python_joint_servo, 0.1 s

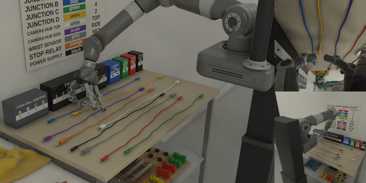R joints 15 78 43 77 -40 42 -165, 675 247 44, -2 43 -90, -100 6 5, 20, tips 0 -23 158, 30 124 157, 0 20 160, -30 124 157. Torso joints 944. Base. Camera -388 1323 761, 52 -76 -40, -82 -58 3
arm.servo_j([0.257, 1.357, 0.753, 1.338, -0.698, 0.740, -2.878])
arm.gripper.move(0.020)
arm.move_thumb(0.000, -0.023, 0.158)
arm.move_index(0.030, 0.124, 0.157)
arm.move_middle(0.000, 0.020, 0.160)
arm.move_ring(-0.030, 0.124, 0.157)
torso.move(0.944)
base.move(0.000, 0.000, 0.000)

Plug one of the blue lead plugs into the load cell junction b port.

arm.servo_j([0.254, 1.359, 0.751, 1.336, -0.698, 0.736, -2.875])
arm.gripper.move(0.021)
arm.move_thumb(0.000, -0.023, 0.157)
arm.move_index(0.030, 0.125, 0.157)
arm.move_middle(0.000, 0.021, 0.160)
arm.move_ring(-0.030, 0.125, 0.157)
